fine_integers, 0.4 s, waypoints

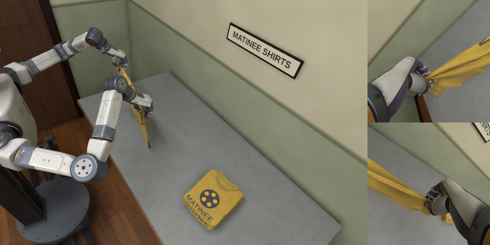R 610 -194 304, 1 0 -100, 100 0 1, 2, tips 16 41 123, 21 59 125, 4 56 125, -12 52 121, -27 54 109. L 611 197 305, 0 -1 -100, -100 -1 0, 4, tips 17 -40 122, 21 -59 125, 4 -58 124, -13 -56 122, -28 -57 109. Base. Camera 391 -936 1026, 36 60 -71, 89 -44 8
61032,-19447,30429,22203,22212,108,157,1573,4055,12317,2054,5868,12514,382,5558,12531,-1217,5190,12139,-2721,5353,10902,61057,19686,30513,22278,-22100,109,375,1656,-4013,12229,2091,-5926,12473,400,-5850,12436,-1256,-5563,12172,-2795,-5656,10913,0,0,0

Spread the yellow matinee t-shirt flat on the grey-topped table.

56541,-19417,32910,22216,22236,68,0,1675,5159,11919,2019,5091,12232,414,5115,12341,-1217,5178,12137,-2715,5349,10903,56635,19684,32950,22244,-22092,56,0,1643,-4738,11971,2064,-5332,12273,409,-5650,12355,-1250,-5503,12153,-2790,-5716,10915,-3,14,-1
